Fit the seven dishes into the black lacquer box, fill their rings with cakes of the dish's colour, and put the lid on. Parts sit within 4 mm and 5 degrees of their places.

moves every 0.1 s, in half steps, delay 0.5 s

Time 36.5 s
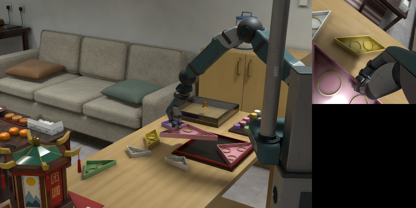C519 R529686701524593470435538566000t515538624i521553625m504553625e591569658

B500500437
B500500444
B500500452
B500500462
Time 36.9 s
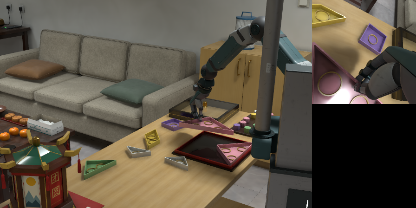C519 R556686725516593466452538579000t515538624i521553625m504553625e606569668

R498498498 B500500471
B500500481
B500500490
R498498500 B497500497
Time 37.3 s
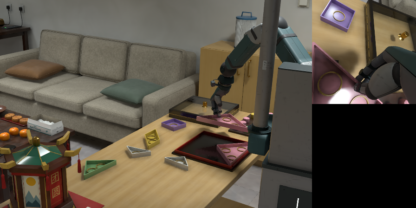C519 R580686738510593463468538587000t515538624i521553625m504553625e618569674

B490500500
B480500501
B470500501
B461500500
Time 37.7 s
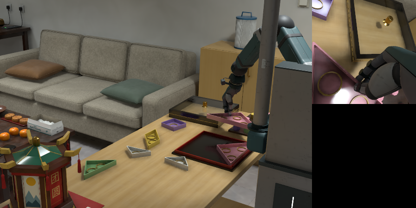C519 R592686743506593463476538589000t515538624i521553625m504553625e625569675

R500498498 B453500500
B446500500
B440500500
B434500500
